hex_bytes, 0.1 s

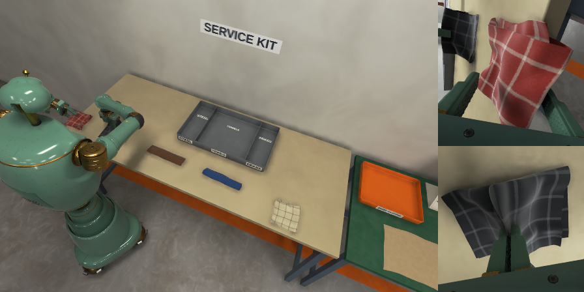R -593 1217 1091, 1 100 0, 94 -1 -34, 3. L -896 1274 1212, 82 48 -32, -45 88 17, 82. Base. Camera 1287, 5 78 62, 100 -7 0

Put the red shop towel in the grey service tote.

800800800800800800FFF7FF7EA7E77FC8057FB5EC800800800
